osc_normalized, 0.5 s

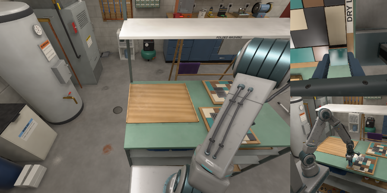R 343 -271 50, 0 0 -100, -100 -4 0, 38. Base. Camera 4 152 717, 69 1 -72, 2 -100 0

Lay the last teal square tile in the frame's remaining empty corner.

[-0.001, -0.002, -0.099, 0.000, 0.000, 0.000, 1.00, 0.000, 0.000, 0.000]
